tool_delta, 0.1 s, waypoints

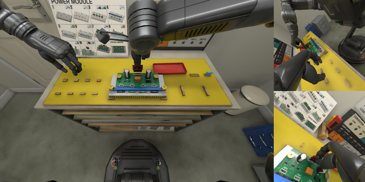R 3 289 323, 1 100 0, 2 0 100, 0, tips 15 42 124, 23 53 125, 6 54 125, -10 42 56, -22 42 51. L -266 264 264, 0 100 0, -98 0 18, 34, tips 15 -22 124, 24 -71 125, 7 -71 125, -10 -40 66, -21 -39 60. Base. Head 0 45. Camera 410, 0 84 54, 100 0 0

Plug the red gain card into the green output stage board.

R500500512500501498500t502520492i499490495m499490495r500500500l501499501 L500500500499500501501t500500500i500500500m500500500r500500499l500500500 B500500500 E496498
